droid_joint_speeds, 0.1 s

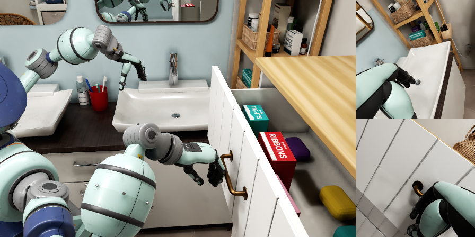R joints 71 116 -25 120 87 -87 41, 311 -543 107, 21 -14 -97, 82 -51 26, 10, tips 15 33 124, 21 60 125, 4 57 124, -12 60 121. L joints 123 9 -79 76 83 -99 66, 539 -31 134, 1 0 -100, -100 0 -1, 96, tips 15 12 123, 21 -106 124, 4 -106 125, -13 -107 122. Torso joints 172. Camera -144 -843 601, 65 56 -51, 65 -76 0

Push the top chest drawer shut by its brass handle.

[-0.44, -0.41, 0.23, -0.65, -0.33, 0.10, -0.33, 0.81, 0.000, 0.000, 0.000, 0.000, 0.000, 0.000, -0.001, 0.015, 0.007, 0.000, 0.000, 0.000, 0.00, 0.02, 0.01, 0.03, 0.00, 0.00, 0.01, 0.00, 0.000, 0.000, 0.000, 0.000, 0.000, 0.000, 0.000, 0.000, 0.000, 0.000, 0.000, 0.000, 0.000]
